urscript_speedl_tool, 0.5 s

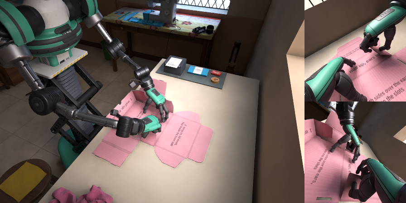R -3 665 548, 16 97 17, 70 -24 67, 14, tips 17 26 105, 18 67 106, 6 44 69, -10 41 61, -22 40 55. L 12 680 662, -9 97 -24, -85 5 53, 96, tips 16 12 122, 24 -104 125, 7 -104 126, -10 -40 67, -21 -39 60. Base. Camera 697, 0 66 75, 100 0 0

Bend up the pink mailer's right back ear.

speedl(in_tool([0.008, 0.012, 0.031, 0.04, 0.03, -0.09]), a=5) # right
rq_move(226) # right
set_thumb([0.001, 0.000, 0.003]) # right
set_index([0.001, -0.002, 0.003]) # right
set_middle([-0.001, 0.000, 0.006]) # right
set_ring([0.000, -0.002, 0.009]) # right
set_little([0.000, -0.002, 0.006]) # right
speedl(in_tool([0.001, 0.000, 0.000, 0.00, 0.00, 0.00]), a=5) # left
rq_move(29) # left
set_thumb([0.000, 0.000, 0.000]) # left
set_index([0.000, 0.000, 0.000]) # left
set_middle([-0.002, -0.001, 0.000]) # left
set_ring([0.000, 0.000, 0.000]) # left
set_little([0.000, 0.000, 0.000]) # left
set_base([0.000, -0.001, -0.002])
